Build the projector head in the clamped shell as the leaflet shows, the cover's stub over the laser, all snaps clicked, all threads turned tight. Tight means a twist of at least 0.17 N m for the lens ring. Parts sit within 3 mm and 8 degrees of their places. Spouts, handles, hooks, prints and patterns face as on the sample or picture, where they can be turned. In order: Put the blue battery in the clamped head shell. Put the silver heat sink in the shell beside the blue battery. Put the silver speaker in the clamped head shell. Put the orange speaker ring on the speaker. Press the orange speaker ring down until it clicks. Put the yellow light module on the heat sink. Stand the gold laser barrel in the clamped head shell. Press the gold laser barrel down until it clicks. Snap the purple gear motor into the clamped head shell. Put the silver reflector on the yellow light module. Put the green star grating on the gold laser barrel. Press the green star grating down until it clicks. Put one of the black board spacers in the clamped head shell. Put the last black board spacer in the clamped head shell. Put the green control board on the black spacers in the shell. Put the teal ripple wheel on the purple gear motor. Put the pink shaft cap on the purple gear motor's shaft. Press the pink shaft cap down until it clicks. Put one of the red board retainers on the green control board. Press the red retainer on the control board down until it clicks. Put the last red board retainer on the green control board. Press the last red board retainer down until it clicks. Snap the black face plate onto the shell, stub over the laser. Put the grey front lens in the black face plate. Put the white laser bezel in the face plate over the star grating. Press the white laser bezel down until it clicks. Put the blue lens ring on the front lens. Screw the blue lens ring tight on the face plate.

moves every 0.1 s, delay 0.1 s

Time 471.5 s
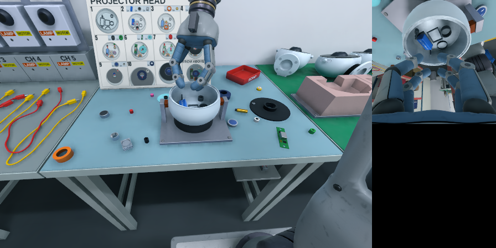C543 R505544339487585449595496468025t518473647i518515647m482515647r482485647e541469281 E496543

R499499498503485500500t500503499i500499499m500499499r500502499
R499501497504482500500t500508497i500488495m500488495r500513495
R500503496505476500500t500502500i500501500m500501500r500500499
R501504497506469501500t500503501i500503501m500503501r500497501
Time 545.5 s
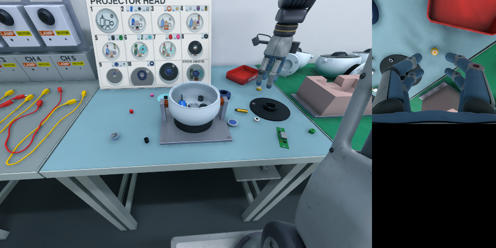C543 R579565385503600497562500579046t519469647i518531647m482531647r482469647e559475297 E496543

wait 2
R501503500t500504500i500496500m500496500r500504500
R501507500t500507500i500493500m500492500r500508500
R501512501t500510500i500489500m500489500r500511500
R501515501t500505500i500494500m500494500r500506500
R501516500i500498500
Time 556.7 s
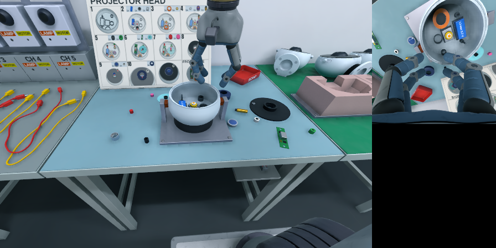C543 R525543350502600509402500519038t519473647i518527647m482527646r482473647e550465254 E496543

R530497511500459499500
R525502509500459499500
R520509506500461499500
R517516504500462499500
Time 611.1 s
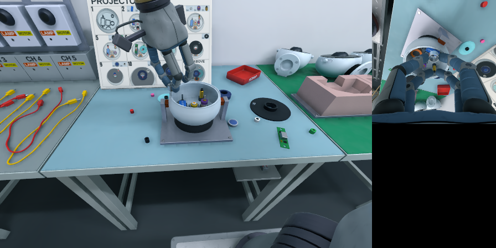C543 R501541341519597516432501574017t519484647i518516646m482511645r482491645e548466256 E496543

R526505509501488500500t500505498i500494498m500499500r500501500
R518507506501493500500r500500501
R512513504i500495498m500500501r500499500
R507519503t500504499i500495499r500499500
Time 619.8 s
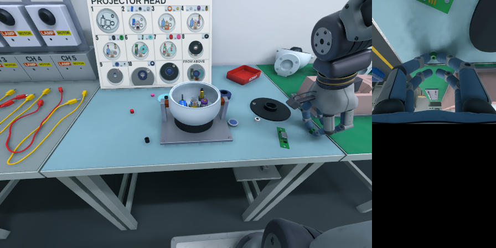C543 R597571329539592501494501600012t518486645i518513645m482512645r482488645e548466249 E496543

Rt500497501i500503501
hold
Rt500501500i500500501m500499500r500501500
Rt500505500i500496500m500496500r500504500
R500500500501499500500
Rt500505500i500495500m500496500r500504500
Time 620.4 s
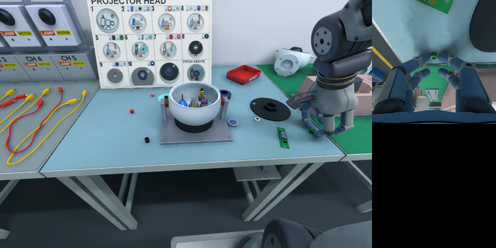C543 R597571329539592502494501600014t519486647i518516647m482515646r482485646e548466249 E496543

R500501500500500500500t500501500i500498500m500499500r500501500
Rt500502499i500496499m500497499r500503499
Rt500504499i500494498m500496499r500504499
Ri500495498
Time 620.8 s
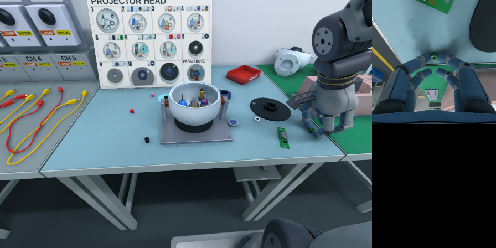C543 R597571329539592502493500600011t518487647i518514647m482512646r482488646e548466249 E496543

hold
R500500500
R500495500
R499489500
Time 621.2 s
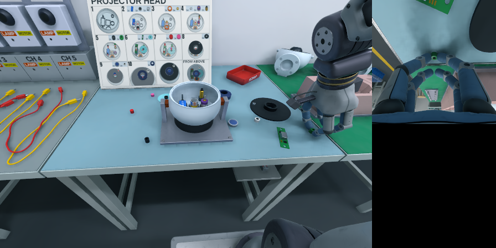C543 R597571329539592502493501600010t518488647i518514647m482509645r482491645e548466248 E496543

R493485502
R487484504
R484487505500495500500
R482491506500490500500
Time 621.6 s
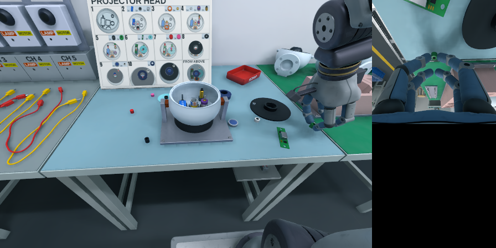C543 R593564330539592503492500600010t518488647i518514647m482509645r482491645e547466244 E496543

R472491509500486500500
R461488512500484500500
R454486514500482500500
R451485515500481500500
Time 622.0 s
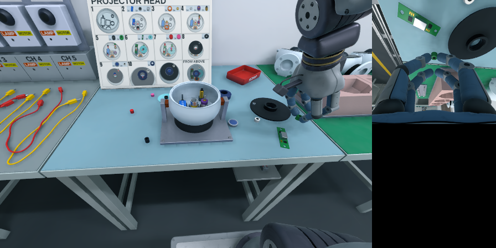C543 R582560334539592510474501597010t518488647i518514647m482509645r482491645e548466240 E496543

R450485515500481500500
R449485515500481501500
R449485516500480501500
R450485516500480500500
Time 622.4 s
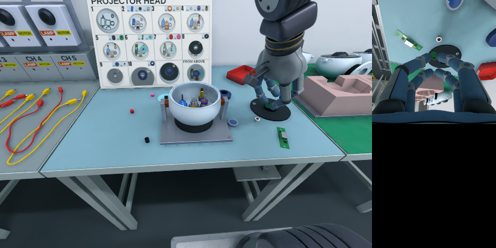C543 R560554341535592520448501586010t518488647i518514647m482509645r482491645e552467238 E496543

R450485515500481500500
R449485515500481501500
R451486515500481501500
R455487514501481501500
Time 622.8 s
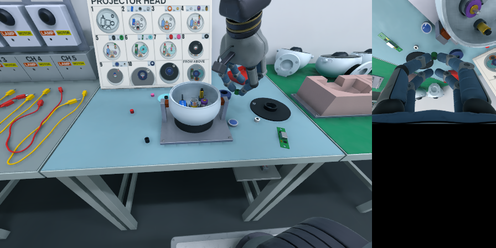C543 R537547347528592529426501567010t518488647i518514647m482509645r482491645e554466243 E496543

R465491511501482500500
R474495508500485500500
R478500508500491501500
R481504508
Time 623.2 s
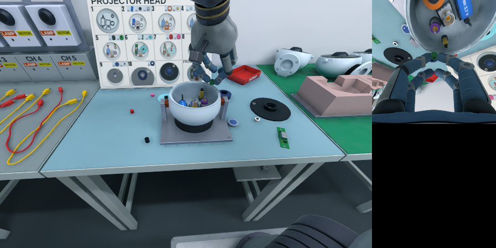C543 R520543353519591536410501544010t518488647i518514647m482509645r482491645e552466249 E496543

R489510507
R497515505
R501511503
R501505501
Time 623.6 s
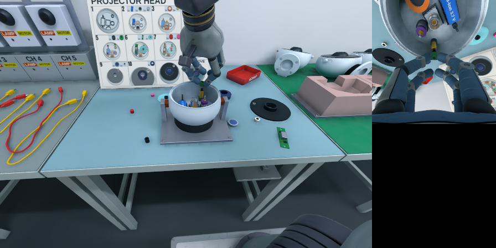C543 R516547355518591536410501543010t518488647i518514647m482509645r482491645e551466252 E496543

hold
R500501500
hold
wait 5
R500502500
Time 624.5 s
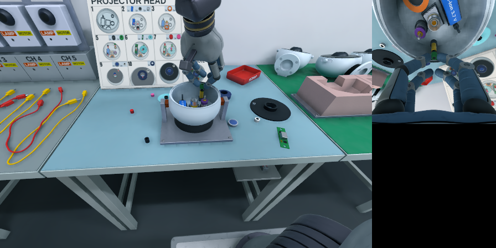C543 R516548355518591536410500543010t518488647i518514647m482509645r482491645e550466252 E496543

R500504500
R500505500
R500504500
hold
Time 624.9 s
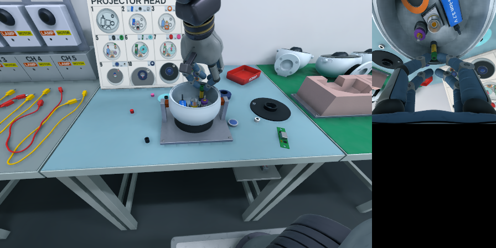C543 R516550355518591536410500543010t518488647i518514647m482509645r482491645e550466253 E496543

hold
hold
Rt500502499i500498500
Rt500501500i500499500
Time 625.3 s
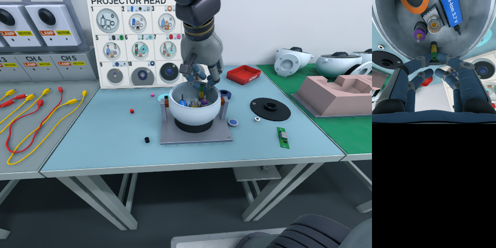C543 R516550355518591536410500543010t518488647i518514647m482509645r482491645e550465253 E496543

Rt500499500i500501500m500501500r500499500
hold
Rt500498500i500501500m500502500r500498500
Rt500498500i500501500m500502500r500498500
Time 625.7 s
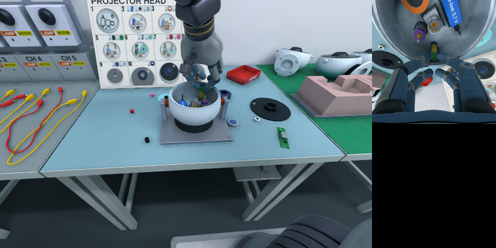C543 R516550355518591536410500543013t518486647i518515647m482510645r482490645e550466253 E496543

Rt500497500i500503500m500503500r500497500
Ri500502500m500503501
R500498500i500501500m500504501r500497501
R500496500i500499500r500497501
R499494499
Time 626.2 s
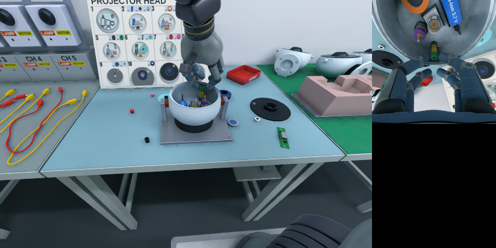C543 R516550355518591536410500543017t518484647i518517647m482514646r482487646e550466253 E496543

R499493498
R499494498t500501499m500501500
R500497499r500499500
R500499500
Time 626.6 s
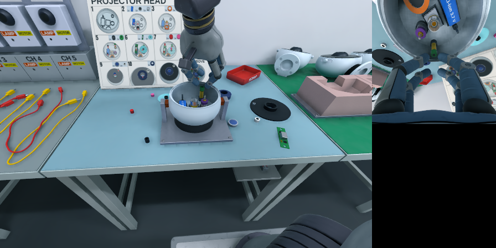C543 R515547355518591537410500543016t518484647i518516647m482515646r482485646e551466252 E496543

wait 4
Rt500503500i500496499m500497500r500503500
Rt500504500i500494499m500496500r500504500
Ri500495500
Rt500504500i500496500m500496500r500504500
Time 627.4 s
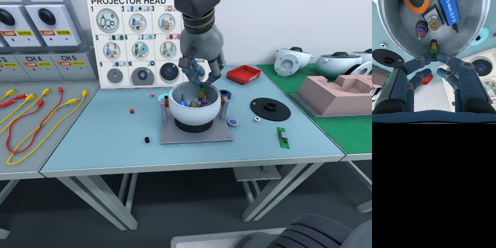C543 R515547355518591536410500543007t518488646i518512646m482512646r482488646e551466252 E496543

Rt500504500i500496500m500496500r500504500
Rt500504500i500495500m500496500r500504500
Rt500504500i500495500m500496500r500504500
Rt500504500i500496500m500496500r500504500
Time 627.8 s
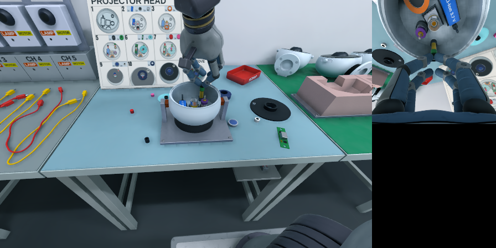C543 R515547355518591536410500543000t518492646i518507647m482508646r482492646e551466252 E496543

R500500501t500502500i500499500m500498500r500502500
R501501503t500508496i500487494m500488495r500512495
R501503503t500504498i500493497m500494498r500506498
R500504501m500495498r500505498
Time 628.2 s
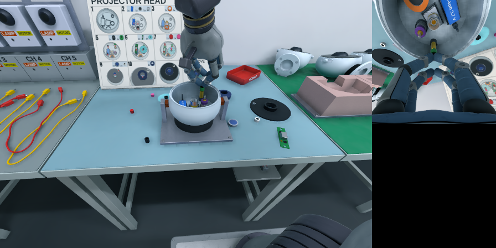C543 R516547356518591536410500543000t518494646i518506647m482506646r482494646e550466252 E496543

R500505500
R500508500
R501510500t500503499r500504498
R501511500t500509496i500487495m500488494r500512494
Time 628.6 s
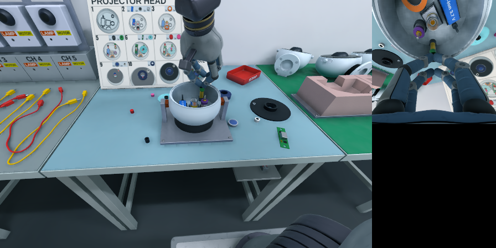C543 R515548356517591537410499543000t518493647i518505645m482506647r482494646e550466253 E496543

R501513500t500521488i500471483m500471482r500529482
R501515500t500532478i500458468m500459467r500541467
R501517500t500533478i500458467m500458466r500542466
R501518500
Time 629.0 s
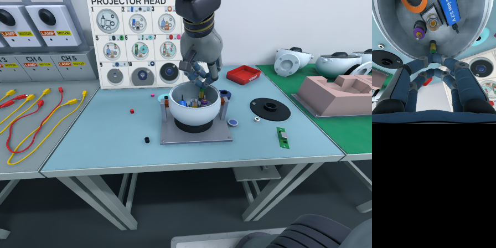C543 R515549356517592536410499543000t518494646i518503644m482505645r482495645e550466253 E496543

R500501501500500500500t501532478i500460469r500541467
R500500501500500499500i500460470
Ri500460469
R500502500
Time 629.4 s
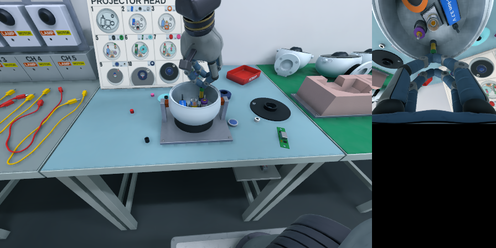C543 R515548356517592536410500543000t518494646i518502644m482505645r482496645e550466253 E496543

hold
hold
R500501500
R499497499500498500500t500527482i500466475m500465473r500535473
R496492497500495500500t500507493i500489492m500487490r500513490
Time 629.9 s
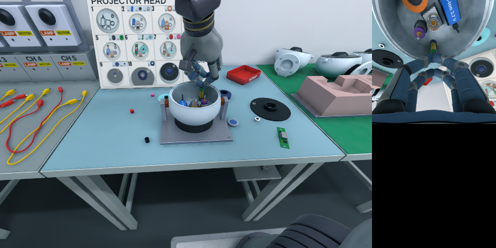C543 R516548356517592536410500543000t518494646i518503644m482505645r482496645e550466253 E496543

R489487492500492500500t500486500i500516501m500514500r500486500
R483485486499490500500t500479501i500525503m500523502r500477502
R481488485498486500500i500524504m500521503
R480494485498481501500r500486502
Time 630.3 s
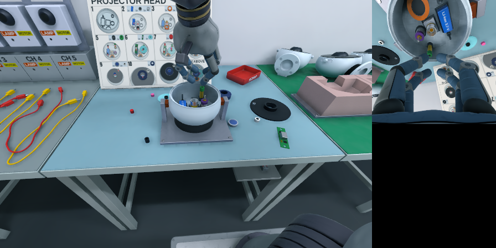C543 R510543351513592537405501530023t518479646i518518646m482518646r482482646e552466250 E496543

R474497480498476501500t500497500
R467498475498473500500
R462500470497473500500
R460501468497473500500
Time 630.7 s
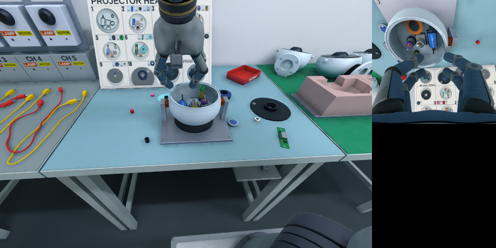C543 R497542342499593536400501494038t518473647i518527647m482527647r482473647e556466246 E496543

R462504470497471500500
R466509473497470500500
R472515478497473500500
R477521482497477499500
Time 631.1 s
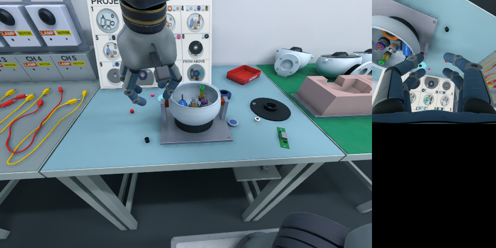C543 R481545329485595529412501453038t518473646i518527647m482527647r482473647e558466246 E496543

R483530486498478499500
R487535489498479499500
R493531494498483499500
R497522497499488500500
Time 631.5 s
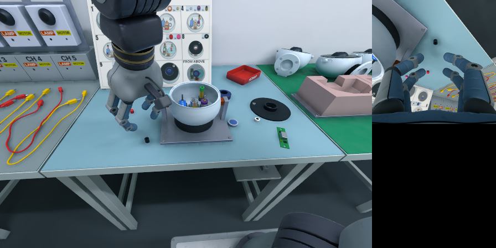C543 R474558323480596520431501428038t518473646i518527647m482527647r482473647e555466249 E496543

R499512499500493500500
R499505500500497500500
hold
hold
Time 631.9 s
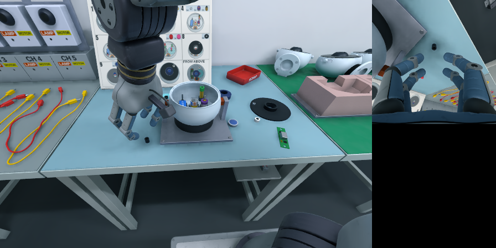C543 R473562322478596518438500422038t518473646i518527647m482527647r482473647e552466251 E496543

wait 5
R500504500t500503500i500496500m500496500r500504500
R500508500t500507500i500493500m500494500r500507500
R500512499t500510500i500495500r500505500
R499515499t500505500i500494500m500494500r500506500
